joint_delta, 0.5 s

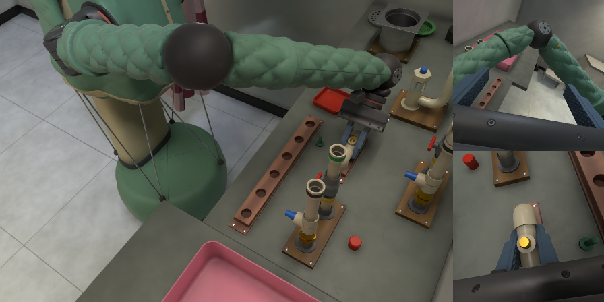R joints 114 11 -126 89 -82 102 156, 812 -73 40, 0 -70 -72, -100 0 1, 23. L joints 79 43 -35 126 -72 58 15, 560 40 454, 12 -96 -26, -97 -17 18, 110. Torso joints 467. Base. Camera 954 -723 817, -40 49 -77, 83 56 -8

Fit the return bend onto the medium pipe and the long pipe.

R569539515541527534475489 L500500500501500500500500 B500500500
